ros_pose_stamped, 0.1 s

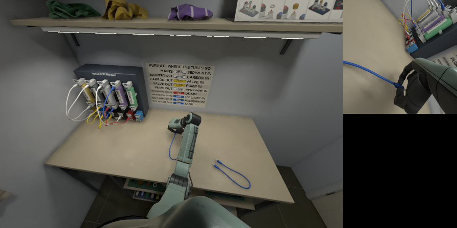R 381 -543 48, 3 -24 -97, 99 11 1, 0, tips 21 41 128, 27 66 131, 8 54 75, -14 52 68. Base. Head -54 43. Camera 79 -68 756, 43 -59 -68, -81 -59 0
pose: {position: {x: 0.3808, y: -0.5427, z: 0.0478}, orientation: {x: 0.662, y: 0.739, z: -0.079, w: 0.094}}
gripper: {position: 0.0001}
thumb: {thumb_x: 0.0209, thumb_y: 0.0410, thumb_z: 0.1283}
index: {index_x: 0.0270, index_y: 0.0660, index_z: 0.1311}
middle: {middle_x: 0.0085, middle_y: 0.0545, middle_z: 0.0753}
ring: {ring_x: -0.0138, ring_y: 0.0520, ring_z: 0.0676}
base: {forward: 0.0000, left: 0.0000, turn_left: 0.000}
head: {pan: -0.944, tilt: 0.749}

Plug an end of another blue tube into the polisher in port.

pose: {position: {x: 0.4002, y: -0.5643, z: 0.0147}, orientation: {x: 0.649, y: 0.750, z: -0.082, w: 0.098}}
gripper: {position: 0.0000}
thumb: {thumb_x: 0.0247, thumb_y: 0.0535, thumb_z: 0.1233}
index: {index_x: 0.0277, index_y: 0.0528, index_z: 0.1225}
ring: {ring_x: -0.0138, ring_y: 0.0514, ring_z: 0.0676}
